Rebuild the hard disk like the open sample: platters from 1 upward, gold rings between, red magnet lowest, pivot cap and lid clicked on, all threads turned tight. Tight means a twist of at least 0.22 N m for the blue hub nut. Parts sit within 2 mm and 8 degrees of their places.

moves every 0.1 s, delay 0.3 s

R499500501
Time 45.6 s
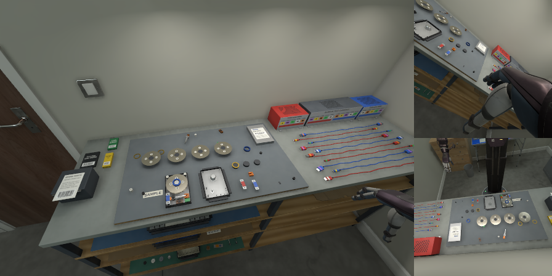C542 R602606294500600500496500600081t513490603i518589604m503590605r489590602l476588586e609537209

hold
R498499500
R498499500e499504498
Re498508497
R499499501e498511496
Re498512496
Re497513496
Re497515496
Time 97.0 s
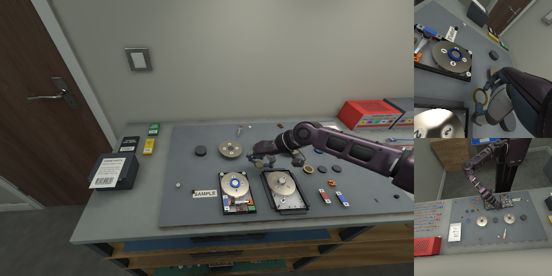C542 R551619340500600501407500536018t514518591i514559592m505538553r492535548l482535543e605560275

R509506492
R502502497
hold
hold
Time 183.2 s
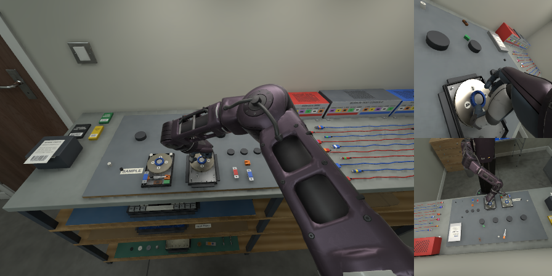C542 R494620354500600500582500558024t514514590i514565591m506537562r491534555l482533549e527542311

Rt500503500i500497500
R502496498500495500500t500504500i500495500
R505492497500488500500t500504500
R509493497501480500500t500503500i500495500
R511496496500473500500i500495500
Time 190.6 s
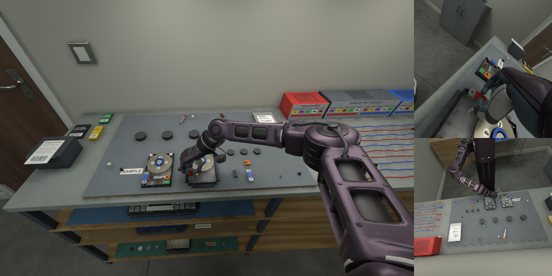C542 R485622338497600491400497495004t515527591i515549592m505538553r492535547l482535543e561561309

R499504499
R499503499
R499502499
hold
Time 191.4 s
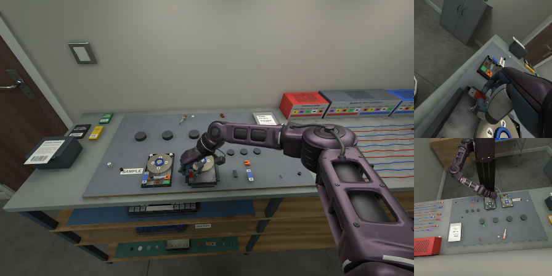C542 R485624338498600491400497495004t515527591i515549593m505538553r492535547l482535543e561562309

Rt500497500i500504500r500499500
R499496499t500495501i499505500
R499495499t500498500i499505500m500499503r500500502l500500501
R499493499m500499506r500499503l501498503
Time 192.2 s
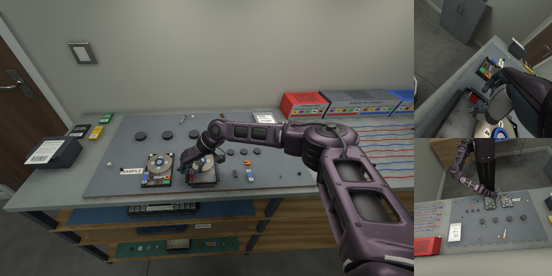C542 R485622338498600491400498495009t514524591i514554592m505537556r492535549l482535544e561561309

Rr499500502
R500499499t500501500i500499500r499500502l500500503
R506493499500501500500l500500501
R514488500500503500500r500500501l500500501
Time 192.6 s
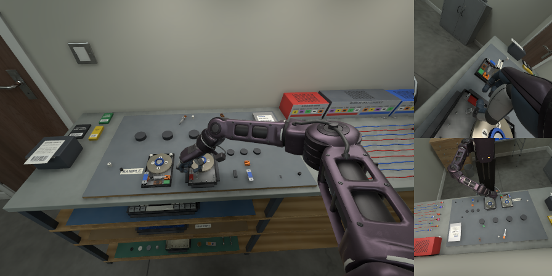C542 R485621338498600491400497495009t514524591i515554592m505536562r492534554l482533547e561560309

R528491501501505500500l500500501e525491492
R541497501501506499500e533492487
R549499501501507499500e537494483
R552499502501508499500
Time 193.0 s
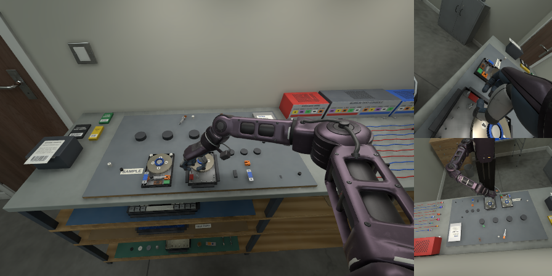C542 R492617338498600491400497499008t514525591i515554592m505536562r491534555l482533549e568557307

R552499502501508499500
R553499502502508499500
R553500502502508499500e532497474
R553500503501508499500
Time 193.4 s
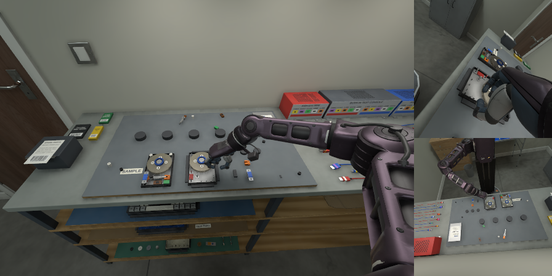C542 R515617340498600493401498511007t514525591i515554592m505536562r492533555l482533550e584556298

R552500503501508499500
R554500502501509499500
R553499502501509499500
R553499502501508498500e516498479
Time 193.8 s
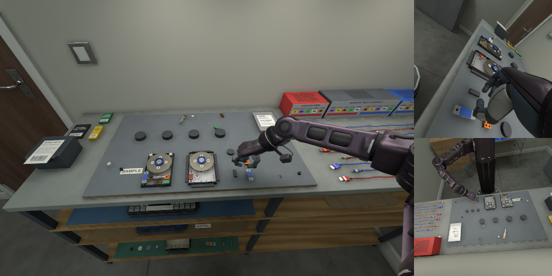C542 R538617341498600496403499523007t514525591i515554592m505536562r492533555l482533550e597555287

R553500503501508498500e513497481
R553500503501508499500
R552500502502508499500
R548501502502508499500
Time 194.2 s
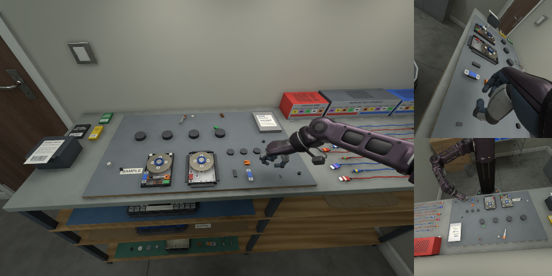C542 R562617342499600498406500535007t514525591i515554592m505536562r492533555l482533550e604555277

R536509502501506499500
R523515501500504499500
R510511500
R502504500
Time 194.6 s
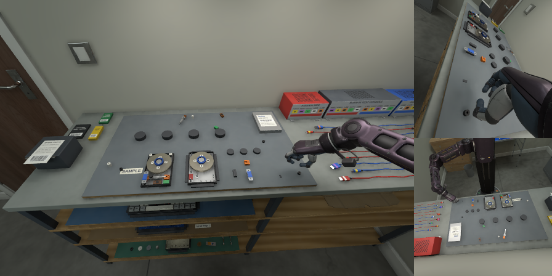C542 R582619343499600500411499545007t514525591i515554592m505536562r492533555l482533550e607557272

hold
hold
R497503496
R495508493
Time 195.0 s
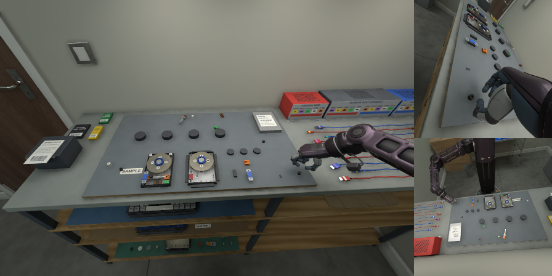C542 R585622343500600500412500547007t514525591i515554592m505536562r492533555l482533550e607558272

R495509493
R497508496
R498506499
R498504500
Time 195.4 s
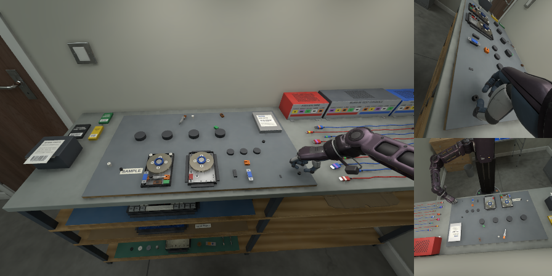C542 R584625341500600500412500547007t514525591i515554592m505536562r492533555l482533550e607559271

hold
hold
hold
Rt500504500i501495500
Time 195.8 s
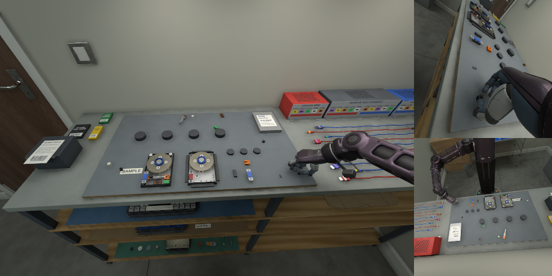C542 R583627341500600500412500547007t514525591i515554592m505536562r492533555l482533550e607560271

hold
Ri501495500
Rt500502500i500495500
Ri500495500
Rt500502500i500495500
Rt500500499i500499499
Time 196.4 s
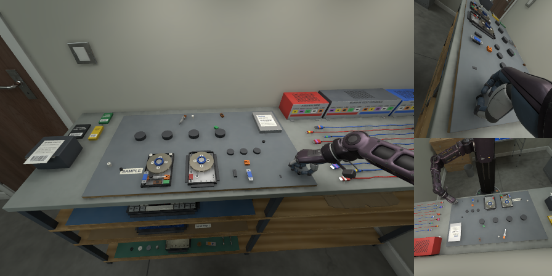C542 R583627341500600500412500547001t515529591i516549592m505536562r492533555l482533550e607560271

Rt501503497i501497497m500500499r500500498l501500499
Rt501505496i501496496m500500497l501500498
Rt501505497r500500497
Rt500506498i501495498m500500497l501500498
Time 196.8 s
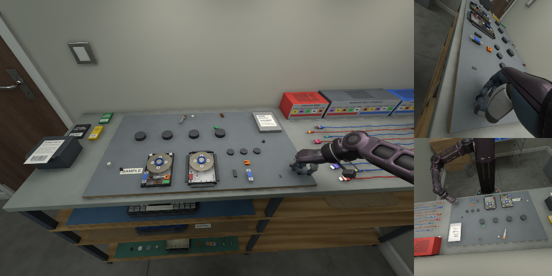C542 R583627341500600500412500547001t514528591i515547592m505536562r492533555l482533550e607560271

Rm500500497r500500498l500500498
R498494499r500500498
R496484499500499499500
R486478499i501494497m500500497r500500498l500501498e502489498
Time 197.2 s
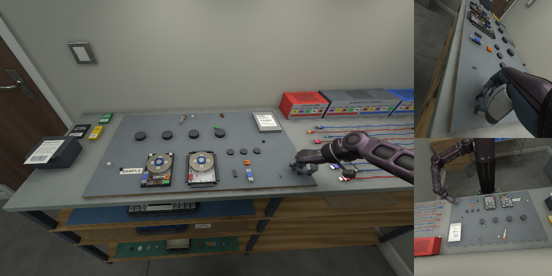C542 R583627341500600500412500547000t515528590i516547592m505536559r492533553l483533547e607560271

R470479500500498500500e500488501
R456485500500496500500
R447493500500495500500m500501498r500501498l500501498
R443498500500496501500
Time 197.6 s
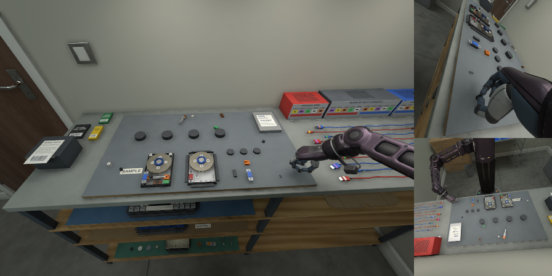C542 R579620341501600500411501546000t515529591i516547592m505536556r492533550l482534545e607556271

R443500500500496501500
R443500499500496500500e485495523
R443499499500496500500r500501499e480494527
R443499500500495500500e478496527
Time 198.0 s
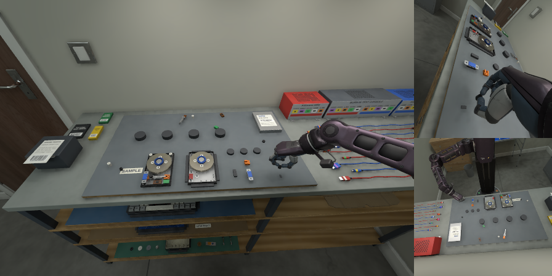C542 R557617342500600500408500540001t515529591i516547592m505537553r492534548l482535543e603555278

R443500500501495500500e475497528
R443500500501496500500e472497528
R443499499500496501500e469498527
R443499499500496501500e466497526
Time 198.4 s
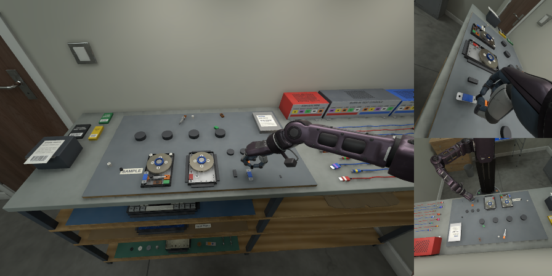C542 R533618342501600500406501534001t515529591i516547592m505537553r492535547l482535543e594553290

R444499500500496500500e461497526
R445499500500496500500e460497523
R448500499501496500500
R457502499501497500500
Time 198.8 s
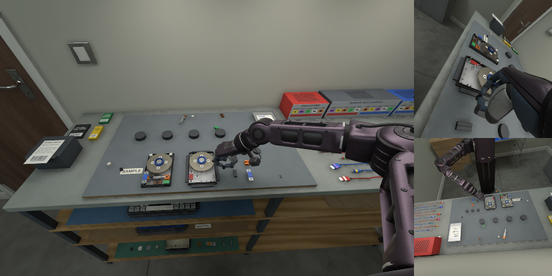C542 R511618342500600500404500528001t515529591i516547592m505537553r492535547l482535543e583552299

R469507499500498501500
R482508499500498501500
hold
R498500499
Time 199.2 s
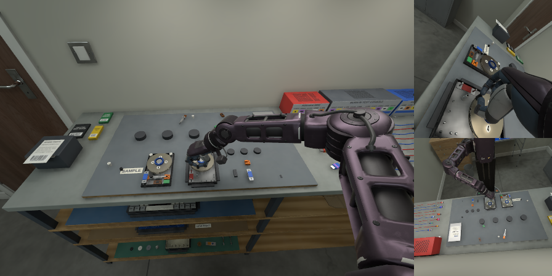C542 R488618342501600500403501523001t515529591i516547592m505537553r492535547l482535543e564553309

hold
hold
hold
R500501499498501502500
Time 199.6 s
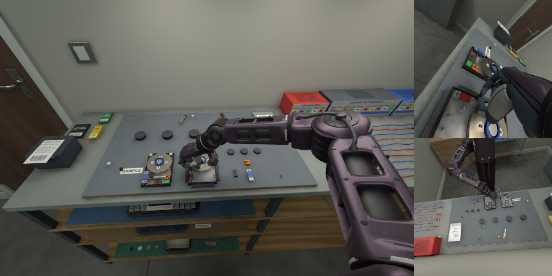C542 R485620343500600500402500521001t515529591i516547592m505537553r492535547l482535543e562554309

R500502499
R500502500499500501500
hold
R499501499
hold
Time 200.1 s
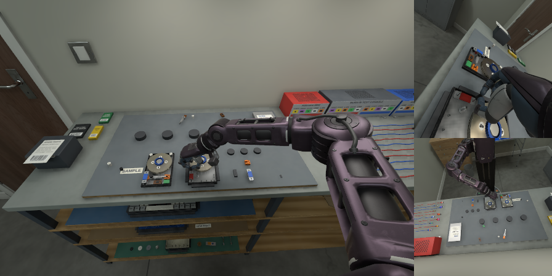C542 R485621343498600498402498522001t515529591i516547592m505537553r492535547l482535543e563556309

R499501499
R499502499t502505498r500501499
R499503499
R499504499
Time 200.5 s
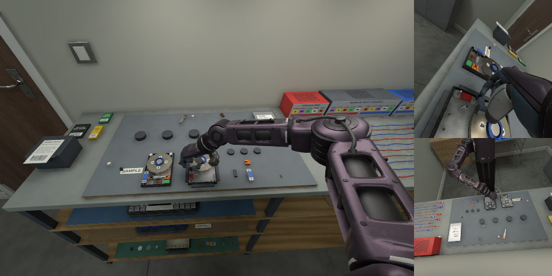C542 R485621343498600498402498522001t515529591i516547592m505537553r492535547l482535543e563556309

R499505499
R499505499
R499505499
R499503499
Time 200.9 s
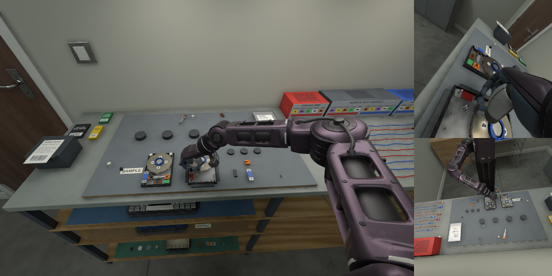C542 R485623343498600498402498522001t516528591i516546592m505537553r492536547l482535543e563557309

R499501499
hold
hold
R499499499t500504498i500496498
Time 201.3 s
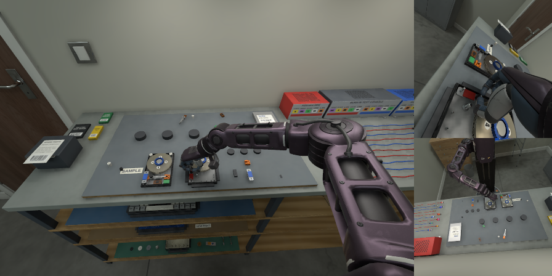C542 R485625343498600498402498522001t516528591i516546592m505537553r492536547l482535543e563558309

R499498499t500502499i500499499
Rt500499500i500501500
R499497499t500496500i500503500
R499491499t500494501i500506500
R499484499t499497500i499507500m500499504r500500503l500499503
